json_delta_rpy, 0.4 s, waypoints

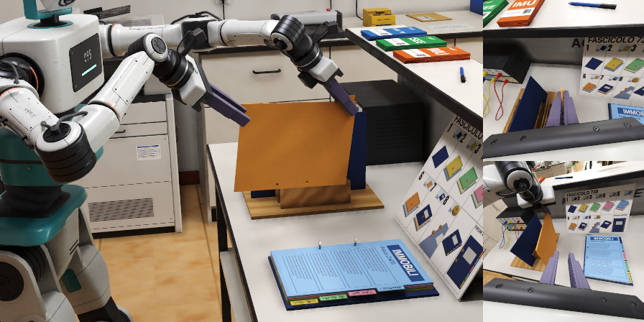R 502 -81 325, 62 47 -63, 35 -88 -31, 24. L 732 146 276, 53 35 -77, 51 -86 -3, 4. Base. Camera 745 -1694 786, -14 93 -33, 99 14 -4

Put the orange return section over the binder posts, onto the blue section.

{"right": {"position": {"x": -25.4, "y": 68.3, "z": 49.3}, "rotation": {"roll": -15.4, "pitch": -5.6, "yaw": 10.5}}, "left": {"position": {"x": 0.2, "y": 0.6, "z": 1.0}, "rotation": {"roll": 0.1, "pitch": 0.5, "yaw": 0.5}, "grip": 0.00}, "base": {"forward": -0.1, "left": 0.0, "turn_left": 0.0}}
